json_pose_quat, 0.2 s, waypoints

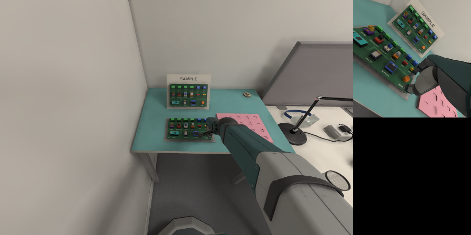R 158 593 57, 3 1 -100, 15 99 2, 13, tips 15 27 124, 15 67 126, 7 43 72. Base. Head 83 49. Camera -51 250 605, 7 65 -76, 99 -11 0
{"arm": {"position": [0.158, 0.593, 0.057], "rotation": [0.016, 0.073, 0.997, 0.007], "gripper": 0.013, "thumb": [0.015, 0.027, 0.124], "index": [0.015, 0.067, 0.126], "middle": [0.007, 0.043, 0.072]}, "base": [0.000, 0.000, 0.000], "head": [1.456, 0.861]}

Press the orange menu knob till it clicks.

{"arm": {"position": [0.157, 0.587, 0.057], "rotation": [0.019, 0.067, 0.998, 0.000], "thumb": [0.015, 0.027, 0.125], "middle": [0.006, 0.043, 0.074]}, "head": [1.458, 0.862]}
